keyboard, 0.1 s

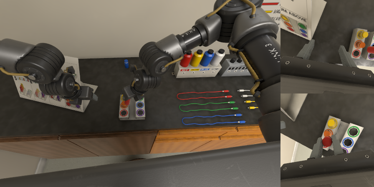R -60 513 326, -40 89 22, 78 21 58, 26. L -249 499 309, 1 94 34, 100 0 -3, 70. Base. Head -7 56. Camera 645, 0 83 56, 100 0 0

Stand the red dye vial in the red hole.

R> a7 f7 s12 k1 q1 j1 x12
